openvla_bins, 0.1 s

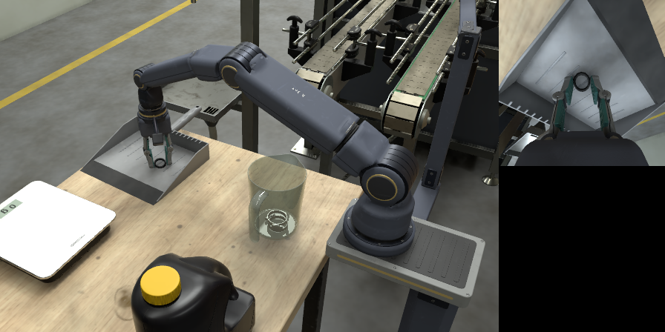R -224 -17 1280, 1 80 60, -96 17 -22, 31. Camera 782, 0 -80 -60

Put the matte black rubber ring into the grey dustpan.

128 128 128 128 128 128 82
